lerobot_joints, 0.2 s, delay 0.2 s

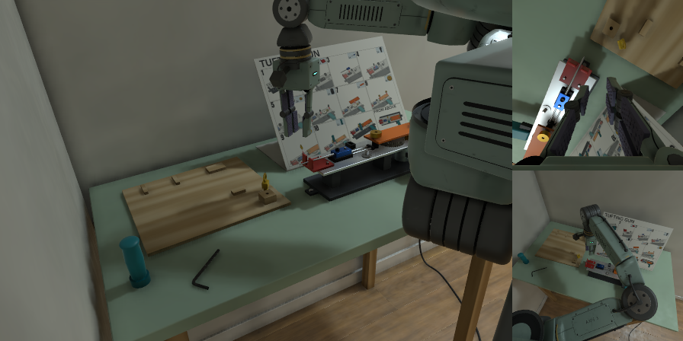R joints 74 110 -76 107 113 -97 107, 657 -126 152, 0 -1 -100, 94 34 0, 26. Torso joints 593. Base. Camera 58 382 457, 75 -48 -46, -58 -81 -9
{"j1.pos": 73.7, "j2.pos": 109.9, "j3.pos": -76.2, "j4.pos": 106.8, "j5.pos": 112.8, "j6.pos": -97.0, "j7.pos": 107.3, "grip.pos": 22, "t1.pos": 593.1, "forward.pos": 0.0, "left.pos": 0.0, "turn_left.pos": 0.0}

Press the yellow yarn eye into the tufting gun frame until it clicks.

{"j1.pos": 63.2, "j2.pos": 107.0, "j3.pos": -81.0, "j4.pos": 108.2, "j5.pos": 108.7, "j6.pos": -93.1, "j7.pos": 102.6, "grip.pos": 22, "t1.pos": 592.9, "forward.pos": 0.0, "left.pos": 0.0, "turn_left.pos": 0.0}
